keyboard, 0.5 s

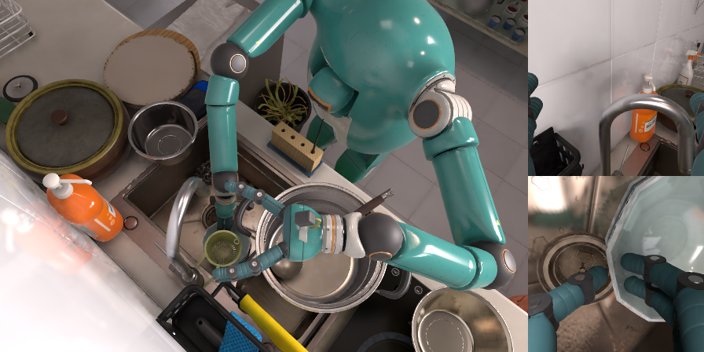R -78 1144 376, -3 99 -17, -10 -17 -98, 12, tips 0 -16 145, 12 12 146, -12 14 146. L -35 577 177, -100 7 6, 6 3 100, 126, tips 0 75 145, 12 -74 147, -12 -74 147. Base. Camera 1228, 3 91 42, 100 -4 0

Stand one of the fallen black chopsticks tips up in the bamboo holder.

R> a3 r3 w2 e1 z11 thumb 0 -1 0 index 0 2 1 middle 0 1 1
